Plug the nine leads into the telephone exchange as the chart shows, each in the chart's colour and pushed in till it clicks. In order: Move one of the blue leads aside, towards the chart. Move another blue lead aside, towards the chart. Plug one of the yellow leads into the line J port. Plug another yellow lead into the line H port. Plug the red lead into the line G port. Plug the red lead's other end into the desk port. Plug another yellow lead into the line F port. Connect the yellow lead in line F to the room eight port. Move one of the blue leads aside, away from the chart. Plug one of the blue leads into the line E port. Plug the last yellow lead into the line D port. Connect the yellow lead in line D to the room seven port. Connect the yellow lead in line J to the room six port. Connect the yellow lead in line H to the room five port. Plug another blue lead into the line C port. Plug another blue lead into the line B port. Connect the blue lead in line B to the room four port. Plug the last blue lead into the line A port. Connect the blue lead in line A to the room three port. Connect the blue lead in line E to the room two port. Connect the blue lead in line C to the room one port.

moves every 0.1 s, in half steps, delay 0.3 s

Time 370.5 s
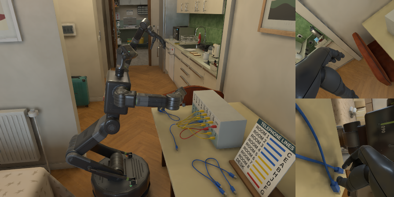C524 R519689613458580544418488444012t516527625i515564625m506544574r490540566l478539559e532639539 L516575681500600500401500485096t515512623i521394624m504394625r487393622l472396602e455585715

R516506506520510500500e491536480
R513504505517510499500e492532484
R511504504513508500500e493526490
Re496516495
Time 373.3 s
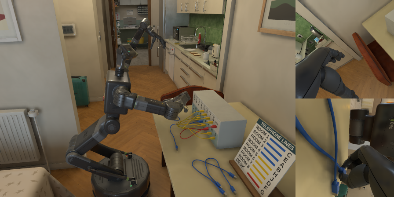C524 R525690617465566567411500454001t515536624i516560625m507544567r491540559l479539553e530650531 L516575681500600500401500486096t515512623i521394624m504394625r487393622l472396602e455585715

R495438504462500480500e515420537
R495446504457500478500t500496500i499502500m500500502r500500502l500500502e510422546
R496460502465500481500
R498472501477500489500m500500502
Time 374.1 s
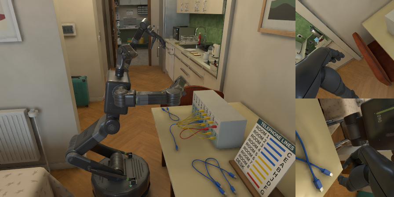C524 R525674617480590539411500454009t514530624i515565625m507544569r491540561l479539555e533630541 L516576681500600500401500485096t515512623i521394624m504394625r487393622l472396602e455585715

R499498498503502501500t500498500i500502500m500500502
R506506499508508503500m500500502r500500502l501500502
R512516501515514504500m500500502
R517524503522520505500t500499500m500500502
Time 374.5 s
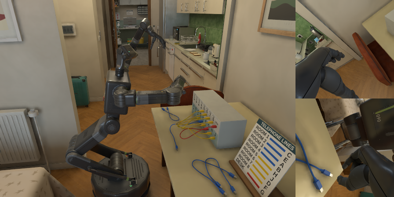C524 R525674617481590538411500454011t515529625i515565625m506544572r490540564l478539558e533630541 L516575681500600500401500486096t515512623i521394624m504394625r487393622l472396602e455585714

R521526503525524506500
R521528503526526508500
R520528504526526508500e491540456
R517532503525526506500e487540458
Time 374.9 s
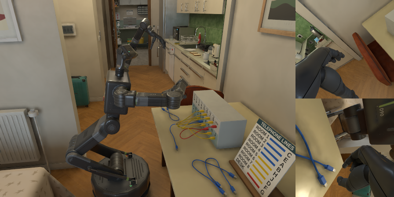C524 R529678619484583553405502467013t515527625i515567625m506544574r490540566l479539560e532637534 L516575681500600500401500486096t515512623i521394624m504394625r487393622l472396602e455585714

R514534502525524506500e484544461
R507536501520518506500e486544469
R502532499514512502500
R499522498509508500500
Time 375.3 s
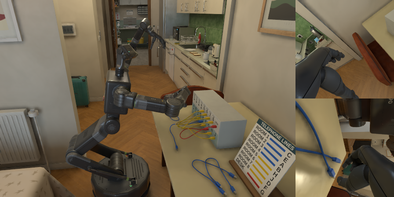C524 R533684621490573568401501484013t515527625i515567625m506544574r490540566l479539560e531643527 L516575681500600500401500486096t515512623i521394624m504394625r487393622l472396602e455585715

R499512498505506502500
R499506498503502501500
hold
hold
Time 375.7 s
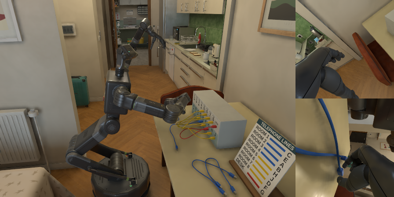C524 R534690621495565575400500493013t515527625i515567625m506544574r490540566l479539560e528651521 L516575681500600500401500486096t515512623i521394624m504394625r487393622l472396602e455585715

Rt500504500i500497500
Rt500506500i501495500
hold
R497502497t500505500i501495500
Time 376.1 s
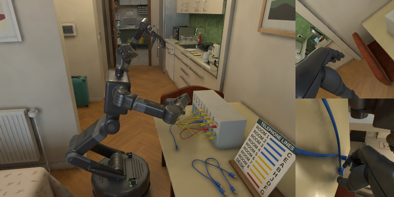C524 R534690621495565576400499493013t515527625i515567625m506544574r490540566l479539560e528652521 L516575681500600500401500486096t515512623i521394624m504394625r487393622l472396602e455585715

Rt500505500i500496500
Rt500505500i500496500
Rt500501500
Rt501509497i502491497m500500499l500500499
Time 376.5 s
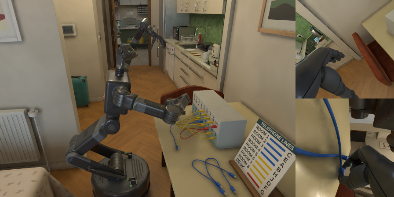C524 R534691621495565576400500493004t515534625i516561625m506544574r490540566l479539560e528652521 L516575681500600500401500485096t515512623i521394624m504394625r487393622l472396602e455585715

Rt502519493i503482493m500500497r500500497l500500497
Rt502516494i503486494
Rt501512496i502490496m500500497r500500497l501500497
Rt501511496m500500497r500500497l501501497
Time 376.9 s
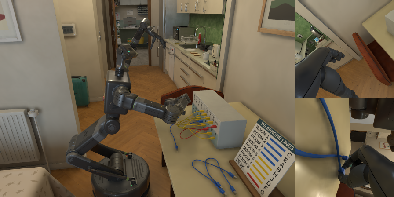C524 R534691621495565576400500493000t515536625i516558625m506544574r491540565l479539559e528652521 L516575681500600500401500486096t515512623i521394624m504394625r487393622l472396602e455585715

Rm500500497
Rm500500497r500500497l500500498
Rm500500497r499500497l500500498
R499492498
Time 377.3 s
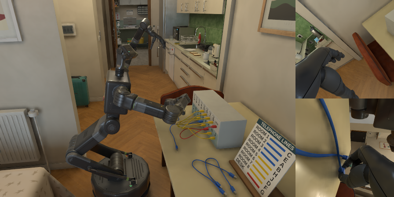C524 R534691621495565576400500493000t515537624i517559625m507544570r491540561l479540555e528652521 L516575681500600500401500486096t515512623i521394624m504394625r487393622l472396602e455585715

R497470499t501512496i501488496m500500497r500501498l500501498
R497442497500498500500m500500497
R498410496500496500500t502512496e511454499
R498386496500494500500m500501498r499501499l500501499e512440503
R496378495502494499500e511442504
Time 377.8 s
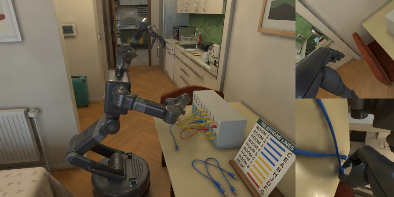C524 R534689621495565576400500493000t515537624i516558625m507544566r490540558l479540553e528651521 L516575681500600500401500486096t515512623i521394624m504394625r487393622l472396602e455585715

R494378496504494500500e506450504
R495380494510496502500r500502499e504452500
R495380494514498502500e503456497
R495382494516500501500t501514495i502487495e502478499
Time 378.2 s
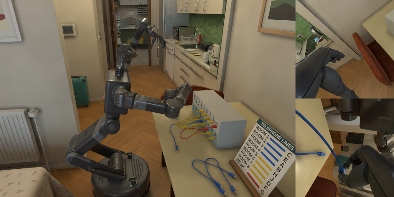C524 R533667621492565576401500490000t515537624i516558625m507545563r490541557l478541551e530640521 L516575681500600500401500486096t515512623i521394624m504394625r487393622l472396602e455585715

R495380494521500502500t501512496i502488496e502488504
R494382492521502503500t501513495i502486495e502496508
R494380492521502503500t502516494i503484494e502494514
R495384494521502503500t503519492i504481492e504494522
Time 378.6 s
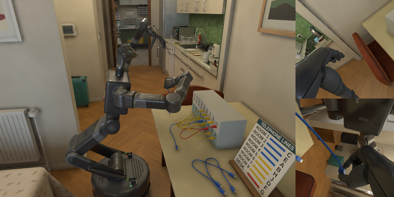C524 R533641620490558581401500488000t515537624i516558625m507545563r490543556l478542551e531631521 L516576681500600500401500485096t515512623i521394624m504394625r487393622l472396602e455585715

R495382494523502503500t503522491i504478490e505486524
R495382494523500503500t503524490i503476489e505484531
R492380493522500501500t504526488i502473486e504476533
R494382492521504502500e503474536
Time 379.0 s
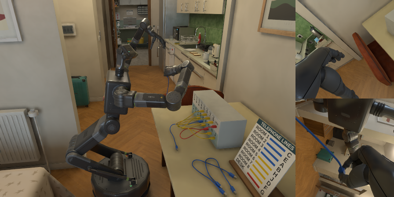C524 R532615619490545589401500489000t515537624i517558625m507545563r490543556l478542551e531630523 L516575681500600500401500486096t515512623i521394624m504394625r487393622l472396602e455585715

R494394487521508502500e501472522
R499466478510518502500t506526488e496504473
R506538466498530501500e491538427
R514586458488538499500e483554406
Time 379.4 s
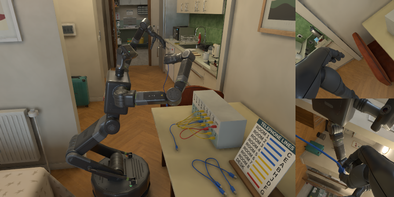C524 R531589618491530595400500490000t514538624i517558625m507545563r490543556l478542551e532624530 L516575681500600500401500486096t515512623i521394624m504394625r487393622l472396602e455585715

R516602458481538498500e474548406
R518602454478542495500e467532405
R521598451473546490500e460518404
R525590444472550487500e456504410
